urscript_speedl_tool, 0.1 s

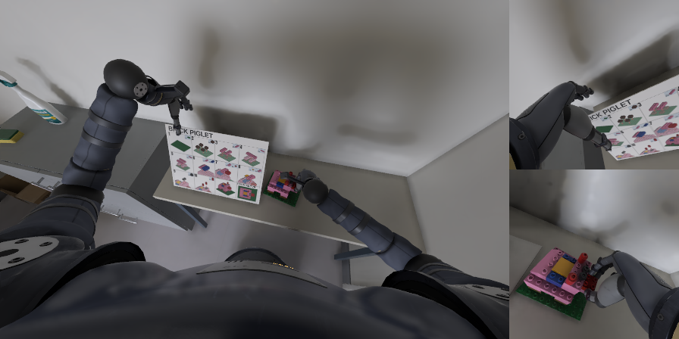R 186 661 323, -14 99 7, 42 0 91, 27, tips 16 26 124, 24 68 126, 6 68 125, -10 40 62, -21 39 56. L -237 397 440, 0 100 0, -9 0 -100, 96, tips 15 12 123, 21 -106 124, 4 -106 125, -13 -107 122, -28 -104 102. Base. Camera 1507, 0 85 52, 100 0 0

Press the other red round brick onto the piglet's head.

speedl(in_tool([-0.078, -0.029, -0.013, 0.00, 0.00, 0.00]), a=5) # right
rq_move(222) # right
set_thumb([0.000, 0.000, 0.000]) # right
set_index([0.000, 0.000, 0.000]) # right
set_middle([0.000, 0.000, 0.000]) # right
set_ring([0.000, -0.001, -0.014]) # right
set_little([0.000, 0.000, 0.000]) # right
speedl(in_tool([0.000, 0.000, 0.000, 0.00, 0.00, 0.00]), a=5) # left
rq_move(0) # left
set_thumb([0.000, 0.000, 0.000]) # left
set_index([0.000, 0.000, 0.000]) # left
set_middle([0.000, 0.000, 0.000]) # left
set_ring([0.000, 0.000, 0.000]) # left
set_little([0.000, 0.000, 0.000]) # left
set_base([0.000, 0.000, 0.00])
